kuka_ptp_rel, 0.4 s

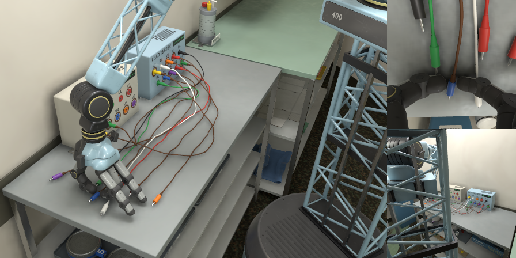R joints 28 84 31 65 -41 38 -116, 865 -129 3, 8 11 -99, -57 82 5, 14, tips 0 -20 156, 30 123 158, 0 18 160, -30 125 157. Torso joints 756. Base. Camera 1052 678 790, -42 -70 -57, -87 49 4

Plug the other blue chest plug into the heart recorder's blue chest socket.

GRIP(3.7)
SET_thumb({thumb_x 0.0, thumb_y 1.4, thumb_z -0.6})
SET_middle({middle_x 0.0, middle_y -4.4, middle_z -0.3})
